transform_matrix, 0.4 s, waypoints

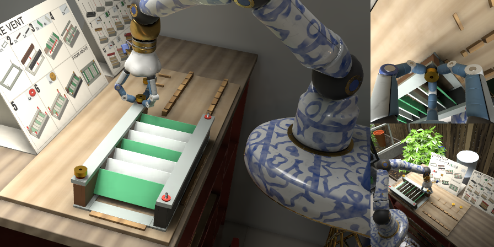R 521 13 83, 0 0 -100, -93 -36 0, 26, tips 0 -22 132, 17 10 133, -17 11 132. Camera 147 1092 707, 19 -84 -51, -96 -28 9
matrix: 0.362 -0.932 0.002 0.521 -0.932 -0.362 0.004 0.013 -0.003 -0.003 -1.000 0.083; gripper: 0.026; thumb: 0.000 -0.022 0.132; index: 0.017 0.010 0.133; middle: -0.017 0.011 0.132

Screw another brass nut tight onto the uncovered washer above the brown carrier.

matrix: 0.961 -0.276 -0.002 0.519 -0.276 -0.961 0.002 0.014 -0.003 -0.001 -1.000 0.082; gripper: 0.029; thumb: 0.000 -0.023 0.132; index: 0.019 0.010 0.132; middle: -0.019 0.011 0.132
